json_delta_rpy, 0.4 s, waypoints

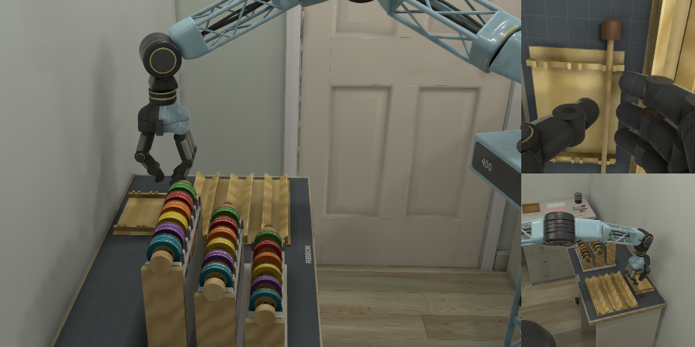R 766 -394 80, 0 -1 -100, -97 26 -1, 15, tips 0 -21 176, 30 18 178, 0 18 178, -30 18 178. Base. Camera 854 929 727, -20 -87 -44, -97 23 0

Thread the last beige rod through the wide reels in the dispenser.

{"arm": {"position": {"x": -0.1, "y": 0.0, "z": -0.1}, "grip": 0.80, "thumb": {"thumb_x": 0.0, "thumb_y": -60.5, "thumb_z": 3.5}, "index": {"index_x": 0.0, "index_y": 57.2, "index_z": 4.0}, "middle": {"middle_x": 0.0, "middle_y": 57.8, "middle_z": 4.3}, "ring": {"ring_x": 0.0, "ring_y": 92.8, "ring_z": -11.5}}}
